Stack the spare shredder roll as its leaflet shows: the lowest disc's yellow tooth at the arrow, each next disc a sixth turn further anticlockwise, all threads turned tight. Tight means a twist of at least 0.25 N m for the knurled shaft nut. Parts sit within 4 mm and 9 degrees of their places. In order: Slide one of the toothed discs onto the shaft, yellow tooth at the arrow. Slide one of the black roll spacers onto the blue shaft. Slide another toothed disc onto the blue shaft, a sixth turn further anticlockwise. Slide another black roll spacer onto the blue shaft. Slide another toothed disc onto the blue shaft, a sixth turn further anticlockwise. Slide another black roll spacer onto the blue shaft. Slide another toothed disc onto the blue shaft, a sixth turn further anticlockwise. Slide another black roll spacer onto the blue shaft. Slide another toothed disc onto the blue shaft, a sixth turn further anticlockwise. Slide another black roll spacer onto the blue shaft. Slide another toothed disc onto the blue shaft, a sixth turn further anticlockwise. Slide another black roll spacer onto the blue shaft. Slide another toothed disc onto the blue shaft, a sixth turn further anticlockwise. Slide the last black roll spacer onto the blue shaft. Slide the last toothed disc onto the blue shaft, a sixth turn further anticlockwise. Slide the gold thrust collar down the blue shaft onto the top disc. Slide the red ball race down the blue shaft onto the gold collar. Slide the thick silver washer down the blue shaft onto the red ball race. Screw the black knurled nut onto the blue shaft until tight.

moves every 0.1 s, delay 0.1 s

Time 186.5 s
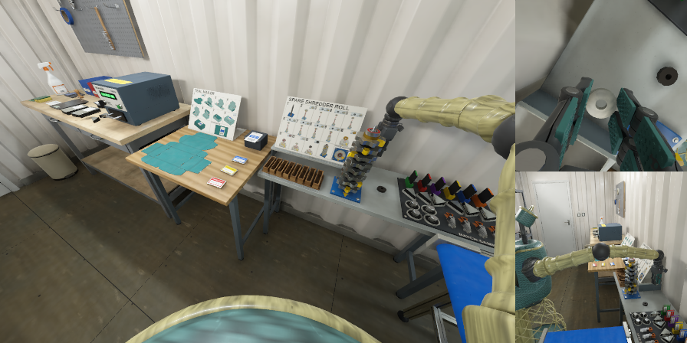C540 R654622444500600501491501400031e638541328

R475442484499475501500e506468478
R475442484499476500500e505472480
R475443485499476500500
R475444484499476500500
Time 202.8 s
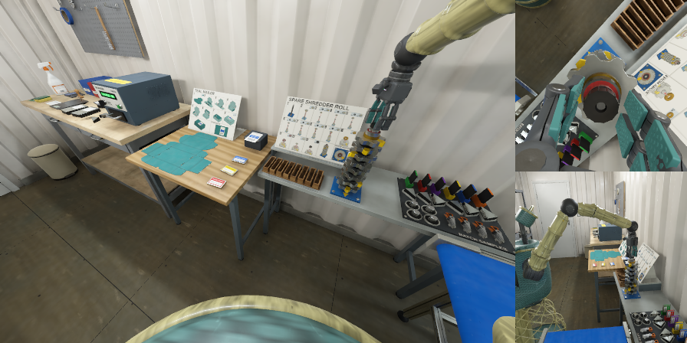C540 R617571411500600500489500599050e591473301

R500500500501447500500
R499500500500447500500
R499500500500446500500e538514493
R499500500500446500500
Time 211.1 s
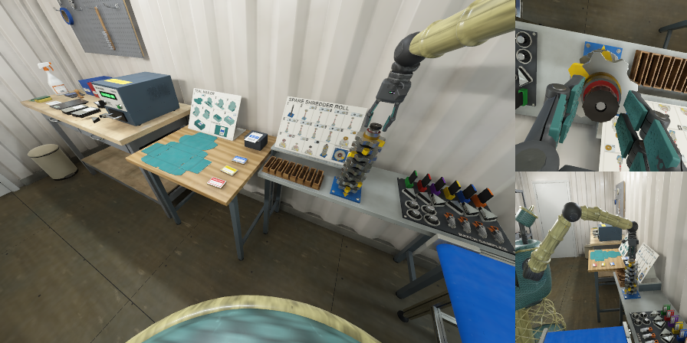C540 R617572411500600500412500547050e614479296

R499500500500447500500
R499500500500447500500
R499500500500447500500e528520497
R499500500500447500500
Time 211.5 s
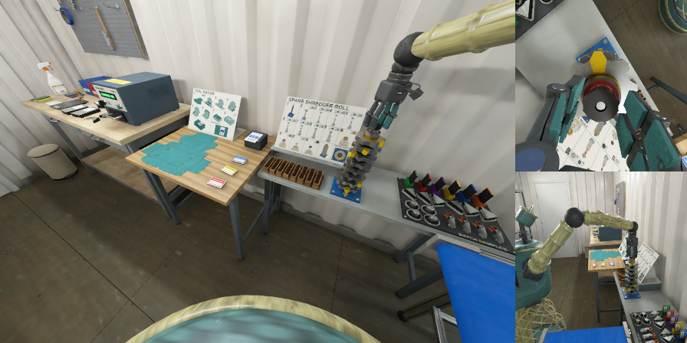C540 R617572411500600500405500470050e626487294

R500500500501447500500
R500500500500447500500e523520499
R499500499500447500500
R499500500500447500500
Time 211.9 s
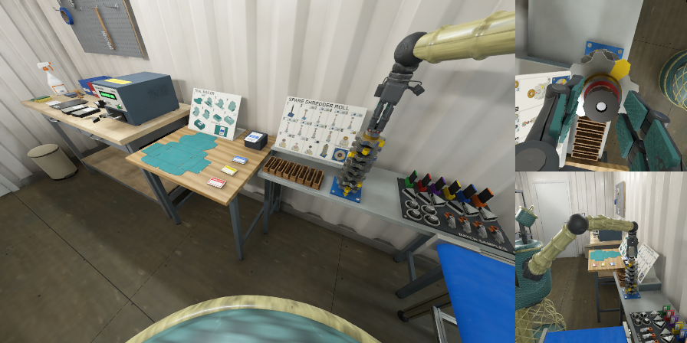C540 R617572411500600501455500410050e637495294

R499500500500447500500
R499500500501447500500e516519501
R499500499500447500500
R500500500500447500500
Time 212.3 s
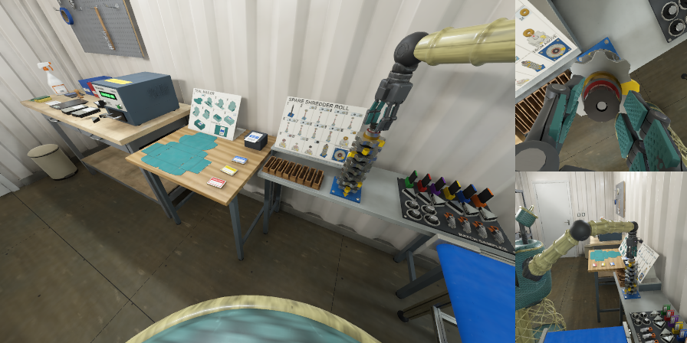C540 R617572411500600501533501405050e644503294

R499500500500447500500e513517502
R499500500501446500500
R500500499500449500500
R499500500500460500500
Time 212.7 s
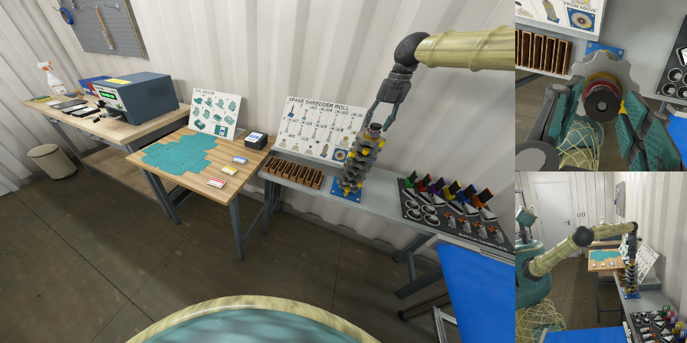C540 R617572411500600501590501457050e650510295

R498500500500472500460e505509502
R499499500500483500460
R500499500500491500460
R499499500500497500490
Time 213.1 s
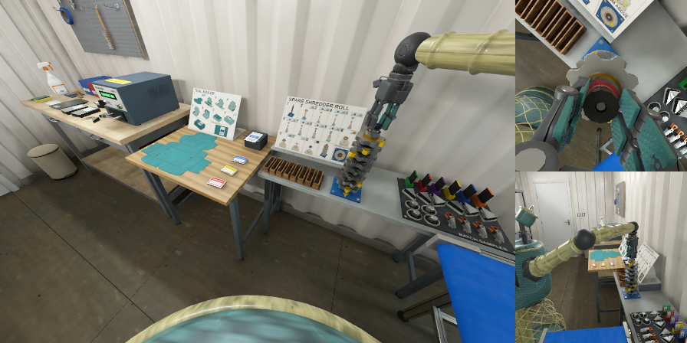C540 R617572411499600500600501502038e652513296

R499499500500500500490
R499499500500500500490
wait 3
R499500500500522500500
R499500500500545500500e494489498
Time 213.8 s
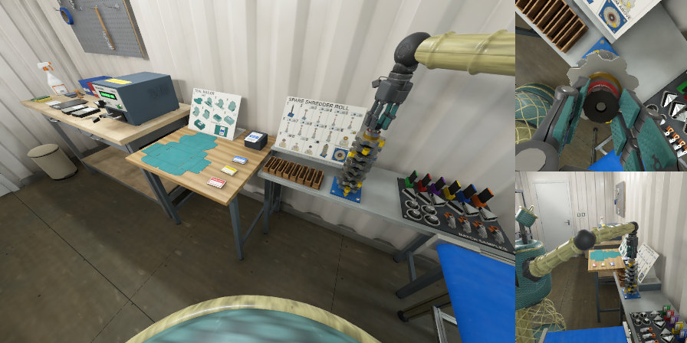C540 R617572411499600500600501505038e652513296

R499500500500553500500
R499499500500553500500
R499499500500553500500e490486498
R499499500500553500500
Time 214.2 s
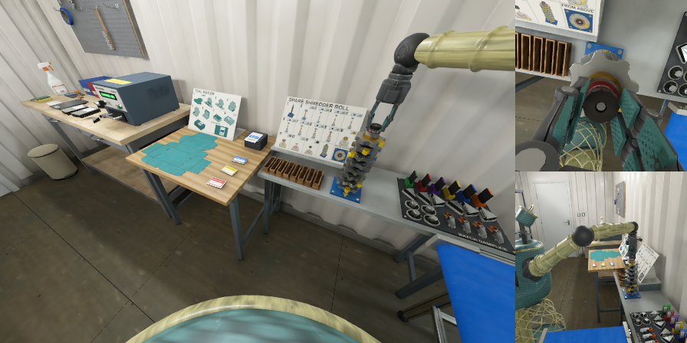C540 R617572411499600501578501438038e648508295

R499499500500553500500
R500499501500553500500e486483499
R500499501500554500500
R501499500500553500500
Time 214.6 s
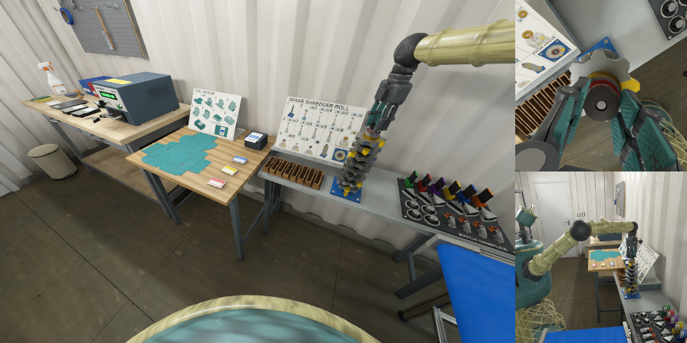C540 R617572411499600501510501401037e643501294

R501499500500554500500e482482500
R500499499499554500500
R500499499499553500500
R500499499499553500500e477482501
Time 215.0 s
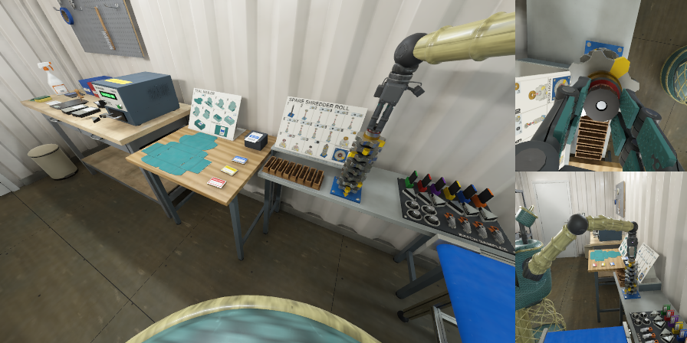C540 R617572412499600501436500423037e635493294

R500499499499554500500
R500499498499554500500
R500499498499553501500e472482503
R499499498499553501500
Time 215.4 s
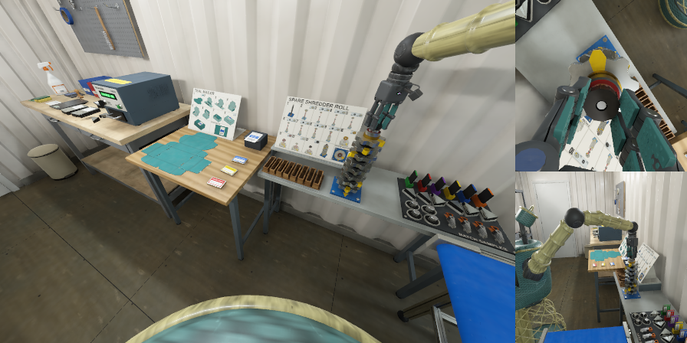C540 R617572412500600502400500493037e624485294

R499499498499554501500e468484505
R498499498499554501500
R498499498499554501500e466487507
R498499498499553501500
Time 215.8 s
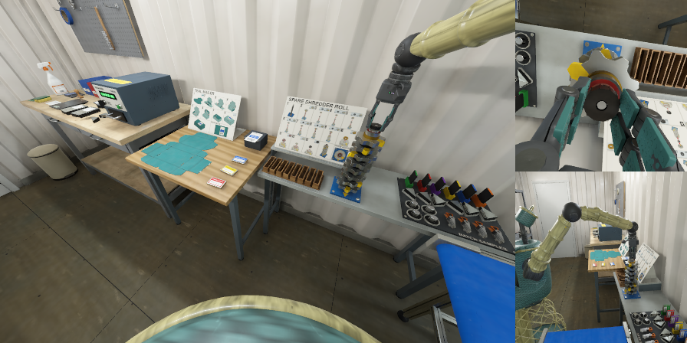C540 R617572412500600502425499567037e610478296

R498499498499553501500
R497499499499553500500e463492510
R497498499499553500500
R497498500499553501500
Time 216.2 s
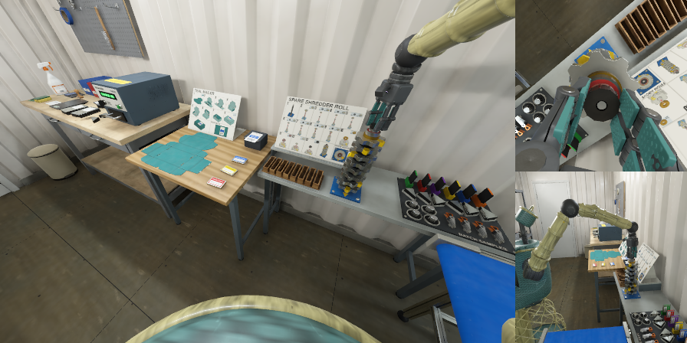C540 R617572411500600501495499600037e595474300

R497498500499553500500
R497498500499554500500
R498498501499553500500e463503514
R498498501499553500500
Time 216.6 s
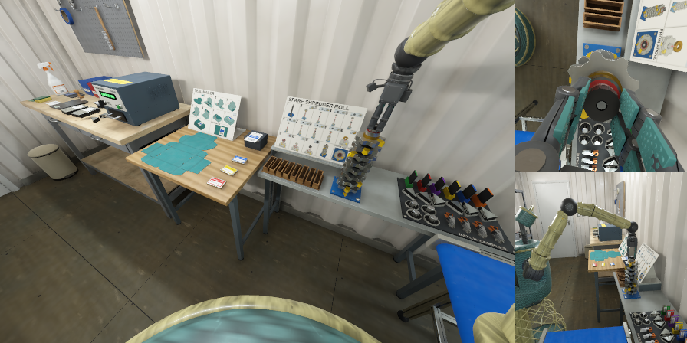C540 R617572411499600501569500573037e578473305

R498498501500553500500
R498498501500551500500
R498498501500540500500
R499498502500528500513
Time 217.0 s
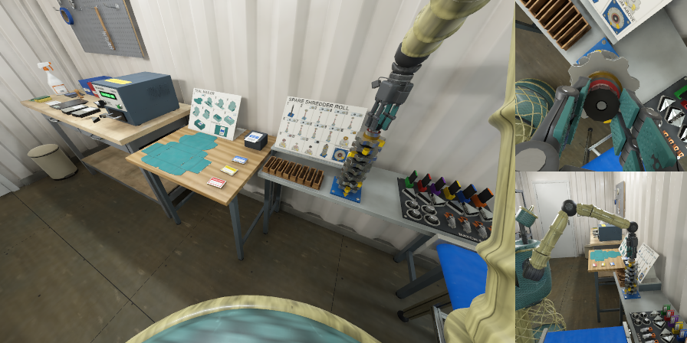C540 R617572411499600501600501503037e563475311

R499498501500516499500
R499499500500505499500
R499501500500481500500e514495494
R500500500500459500500
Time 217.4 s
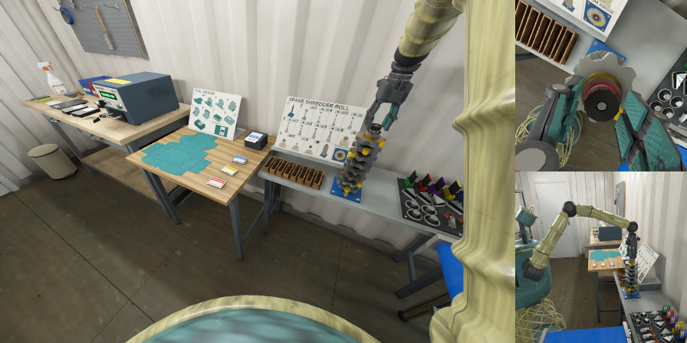C540 R617572411500600501597500476050e557477313

R502500499500449500500
R500500499500446499500e538493484
R498500500500446500500
R499499500500447500500
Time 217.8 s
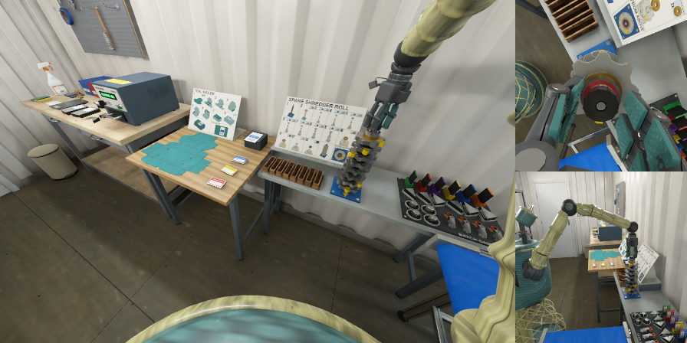C540 R617572411500600500590500544050e571473308

R501500500500447500500
R500500500501447500500e540500487
R499500500501447500500
R500500499500447500500
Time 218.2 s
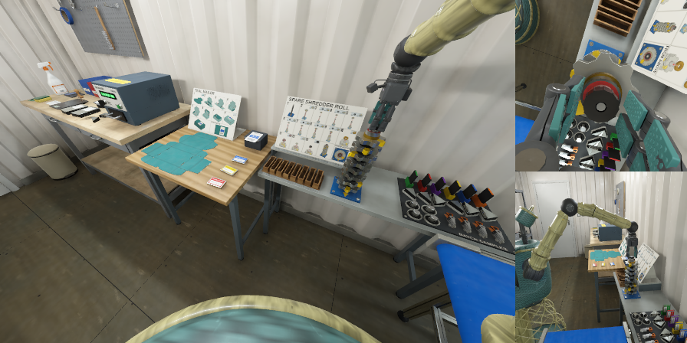C540 R617572411500600501531499595050e587473302

R500500500500447500500e540508490
R499500501500447500500
R500500499500447500500
R500500499500447500500e537513492
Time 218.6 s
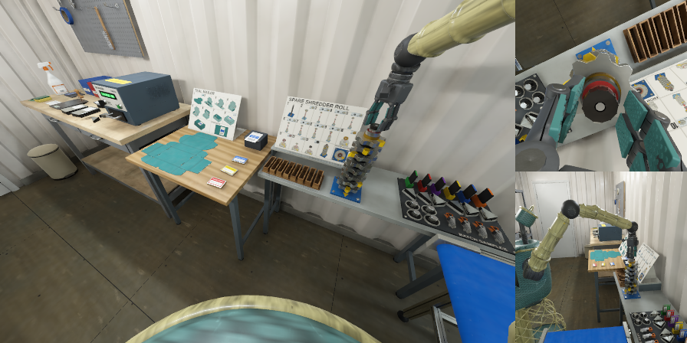C540 R617572411500600501454499589050e604476298

R499500500500447500500
R499500500500447500500
R499500500500447500500e532518495
R499500500500447500500
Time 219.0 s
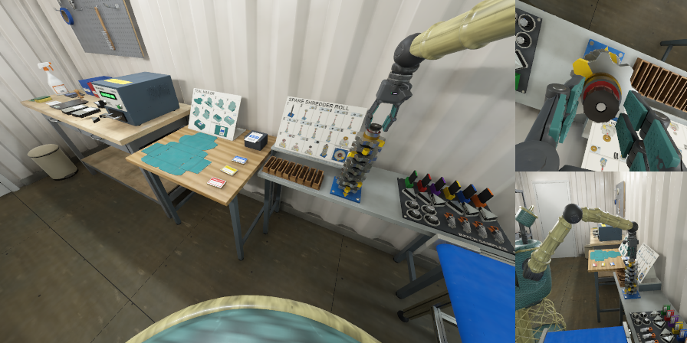C540 R617572411500600500404499529050e618482295

R500500500501447500500
R500500500501448500500e528519497
R499500499500447500500
R499500500500447500500
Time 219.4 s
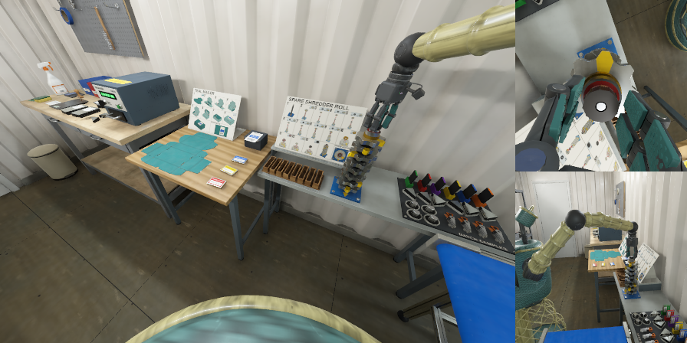C540 R617572411500600501413500451050e631490294

R499500500500447500500e521519500
R499500500500447500500
R500500500500447500500
R499500500501447500500e517519501
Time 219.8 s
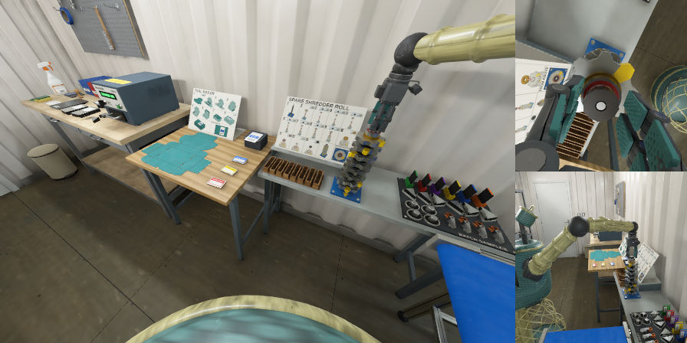C540 R617572411499600500474500404050e640498294

R499500500501446500500
R500500499500447499500
R499500500500447499500e513517502
R498500500500447500500
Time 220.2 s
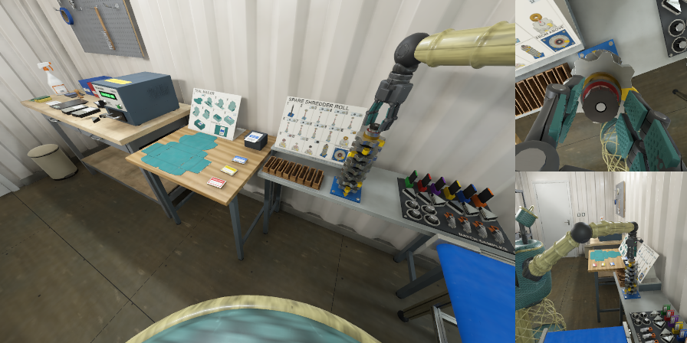C540 R617572411500600501551501414050e646505295

R500500500500447500500
R500500500500449500500
R499500500500460500500e508513501
R499500500500472500460
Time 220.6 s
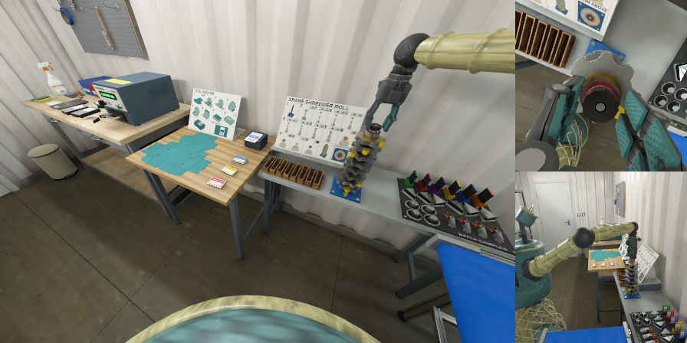C540 R617572411500600501597500475050e650511296

R499499499500483500460
R499499499500492500460
R499499499500497500490
R499499499500499500490
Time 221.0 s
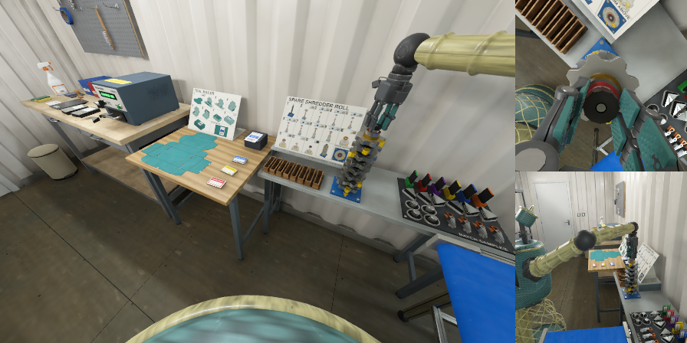C540 R617572411500600501600500504037e652514296

R499499499500500500490
hold
hold
hold
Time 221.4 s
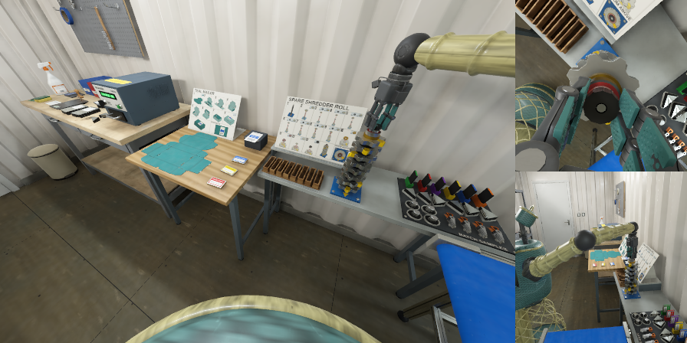C540 R617572411500600501600500505037e652514296

R499499499500523500500
R499499500500545500500e493489498
R499499500500553500500
R499499500500553500500
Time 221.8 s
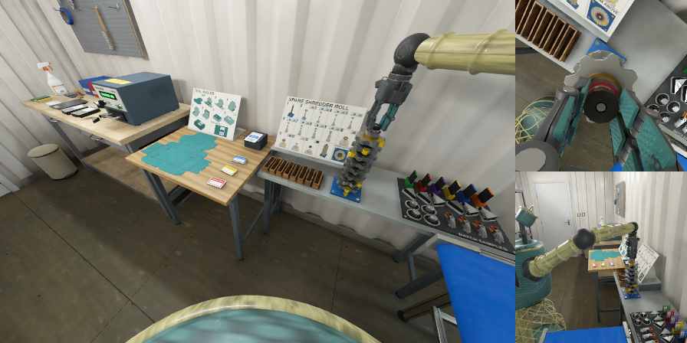C540 R617572412500600501596501473036e651512295

R499499500500553500500e490485498
R499499499499553500500
R499499500499554500500
R499499500500554500500e486483499
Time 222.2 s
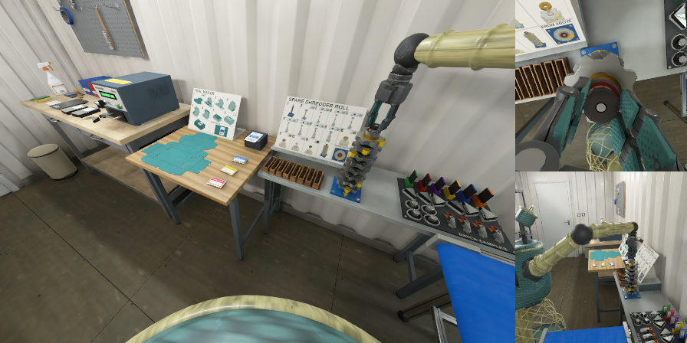C540 R617572411499600501548501412036e646505295

R499499500500554500500
R499499500500553500500
R499499500500553500500e483482500
R499499500499553500500
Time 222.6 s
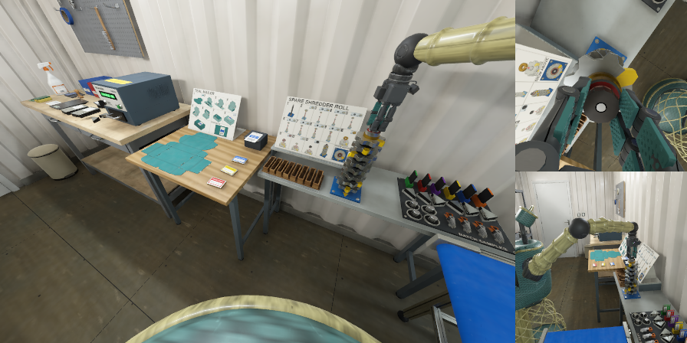C540 R617572412499600501471501404036e639497294

R499499500499553500500
R499499500499554500500e477481501
R499499500500553500500
R499499500500553500500
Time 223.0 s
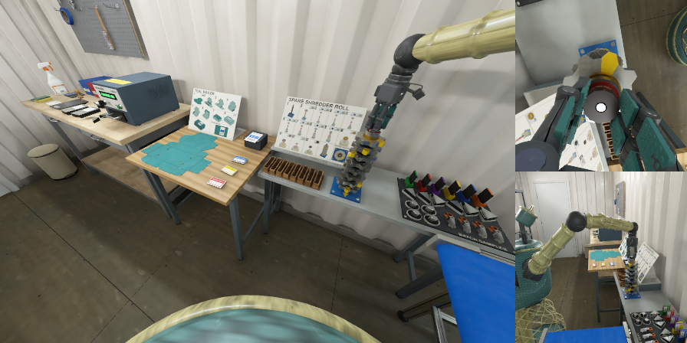C540 R617573411499600501411500454036e631490294

R499499500499554500500e471482503
R499499500499554500500
R499499500499553500500
R499499500500553500500e467485505
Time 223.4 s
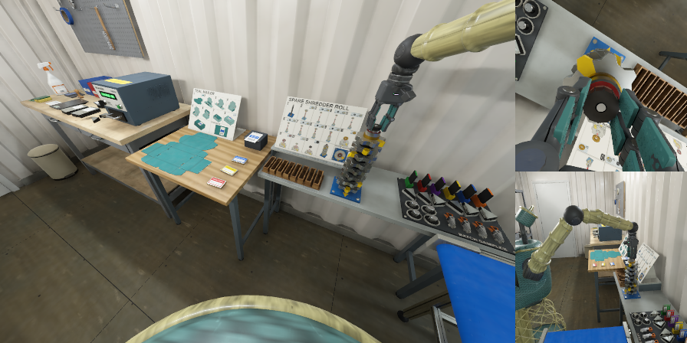C540 R617573411499600501405499532036e619482295

R499498500500554500500
R499498500499554500500
R499498500499553500500e463489509
R499498500499553499500
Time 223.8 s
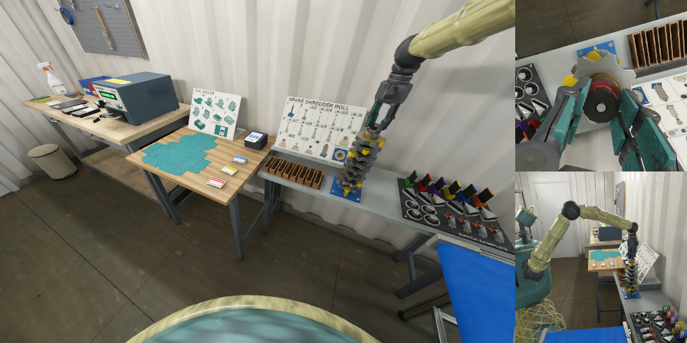C540 R617573411499600501457499590036e604476298

R499498500499553499500e461493510
R499498500499553499500
R499498500499553500500
R499498500499553500500
